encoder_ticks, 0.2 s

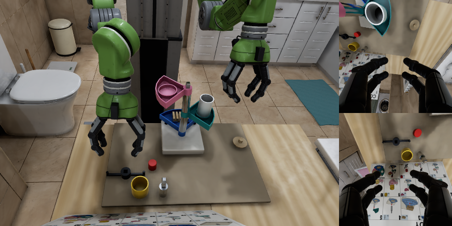R joints -13 6 51 56 33 -117 -38, 623 -96 1036, 31 -3 -95, 2 100 -3, 64, tips 18 -40 146, 18 40 147, -18 40 146, -18 -40 146. L joints 5 -24 81 71 56 -142 -32, 514 233 1120, 30 2 -95, -12 99 -2, 32, tips 18 24 146, 18 -24 146, -18 -24 146, -18 23 146. Torso joints 833. Base. Camera 985 -20 1497, -72 9 -68, 6 100 7
1896,2122,2623,2682,2428,714,1621,64,18,-40,146,18,40,147,-18,40,146,-18,-40,146,2104,1779,2964,2851,2684,431,1682,32,18,24,146,18,-24,146,-18,-24,146,-18,23,146,833,0,0,2048

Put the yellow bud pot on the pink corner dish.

1867,2175,2538,2634,2358,827,1633,64,18,-40,146,18,40,147,-18,40,146,-18,-40,146,2161,1870,2880,2831,2641,489,1581,33,18,24,146,18,-25,146,-18,-24,146,-18,23,146,833,0,0,2048
